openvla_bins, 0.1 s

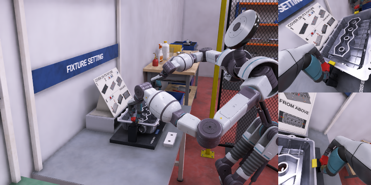R 139 -7 2194, -1 95 30, -70 -23 68, 22, tips 17 28 153, 24 84 154, 9 56 78. L -30 163 1653, -2 95 31, 59 26 -76, 18, tips 21 -33 153, 23 -86 154, 9 -55 79. Base. Camera 832, 1 -95 -30

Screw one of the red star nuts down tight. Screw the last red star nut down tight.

128 129 128 128 141 132 15 128 128 128 128 128 128 128 128 128 128 128 128 127 155 137 5 128 128 128 128 128 128 128 128 128 128 128 128
